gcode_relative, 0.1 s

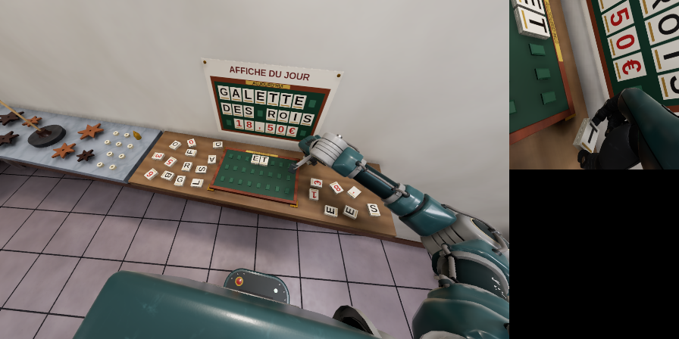R 574 -113 939, 22 -34 -91, 83 55 -1, 23, tips 15 20 124, 15 72 126, 6 44 67, -10 42 60, -22 40 54. Base. Camera 124 10 1465, 55 12 -82, 21 -98 0

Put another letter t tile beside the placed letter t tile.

G91 G1 X-3.8 Y27.9 Z0.3 A0.4 B-0.1 C-6.5 S8.2
M100 (thumb) -0.3 -4.2 0.2
M100 (index) -0.9 3.7 0.4
M100 (middle) 0.0 0.1 -1.5
M100 (ring) -0.5 1.4 -1.1
M100 (little) -1.0 0.9 -1.2
